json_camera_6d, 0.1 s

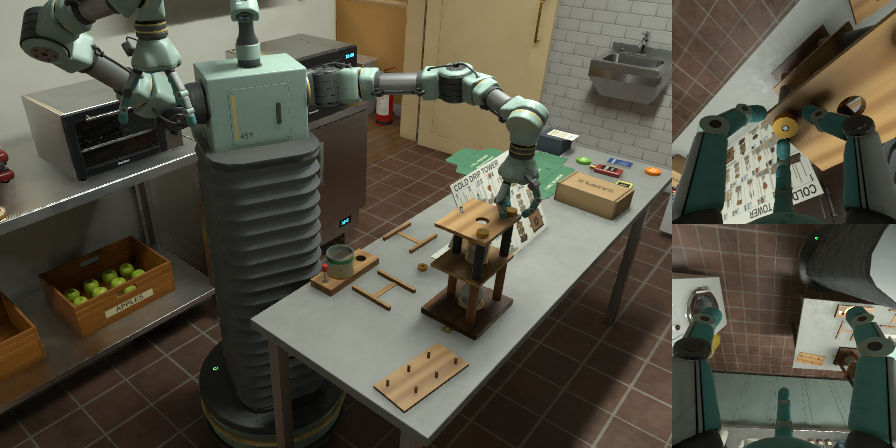R -353 -232 1175, 1 86 51, 92 -20 33, 142, tips 0 -82 147, 71 41 147, -71 41 147. L 443 -36 1435, 1 86 51, -81 31 -50, 47, tips 0 32 147, 27 -15 147, -26 -16 147. Base. Camera 1001, -1 -86 -51
{"right": {"position": [-0.353, -0.232, 1.175], "rotation": [-0.383, -0.467, 0.797, 0.924, -0.201, 0.326], "gripper": 0.142, "thumb": [0.000, -0.082, 0.147], "index": [0.071, 0.041, 0.147], "middle": [-0.071, 0.041, 0.147]}, "left": {"position": [0.443, -0.036, 1.435], "rotation": [0.591, 0.408, -0.696, -0.806, 0.311, -0.503], "gripper": 0.047, "thumb": [0.000, 0.032, 0.147], "index": [0.027, -0.015, 0.147], "middle": [-0.026, -0.016, 0.147]}, "base": [0.000, 0.000, 0.000]}

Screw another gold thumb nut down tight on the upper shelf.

{"right": {"position": [-0.352, -0.232, 1.175], "rotation": [-0.383, -0.468, 0.797, 0.924, -0.201, 0.326], "gripper": 0.142, "thumb": [0.000, -0.082, 0.147], "index": [0.071, 0.041, 0.147], "middle": [-0.071, 0.041, 0.147]}, "left": {"position": [0.443, -0.035, 1.434], "rotation": [0.944, 0.166, -0.285, -0.330, 0.480, -0.813], "gripper": 0.047, "thumb": [0.000, 0.032, 0.147], "index": [0.027, -0.015, 0.146], "middle": [-0.027, -0.016, 0.147]}, "base": [0.000, 0.000, 0.000]}
